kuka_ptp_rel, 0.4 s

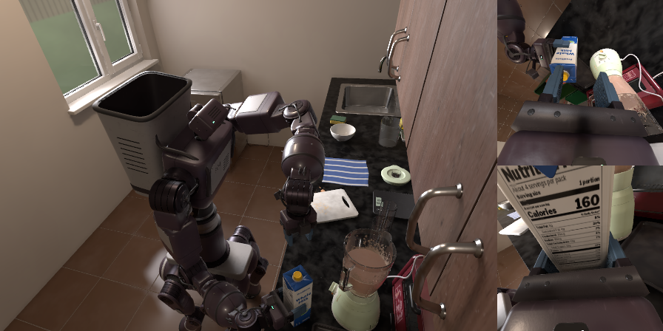R joints 7 0 33 110 -93 75 -73, 520 -313 106, 72 69 1, 69 -72 0, 67. L joints 120 11 -86 74 -69 79 -149, 510 -232 318, 0 -1 -100, 81 58 0, 52. Torso joints 226. Camera 613 -850 1054, -29 75 -59, 95 30 -8

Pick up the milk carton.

R: PTP_REL {A1 -0.30, A2 -0.59, A3 -0.99, A4 2.70, A5 -1.21, A6 -0.58, A7 2.24}
R: GRIP(57.6)
L: PTP_REL {A1 -0.46, A2 0.08, A3 0.67, A4 0.48, A5 -0.65, A6 0.37, A7 -5.23}
